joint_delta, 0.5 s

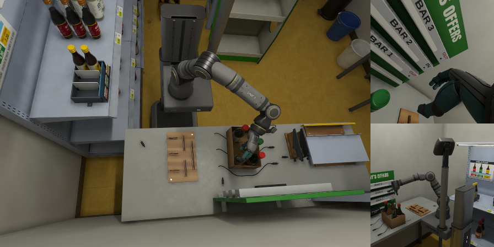R joints -21 25 34 87 -74 84 92, 491 227 264, 23 -35 -91, 86 -37 36, 47, tips 13 9 104, 18 69 105, 4 69 106. Torso joints 535. Base. Camera 650 -109 1098, -34 11 -93, 7 99 9

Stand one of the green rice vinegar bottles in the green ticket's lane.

R467552532512430434519499t500500500i500500500m500500500
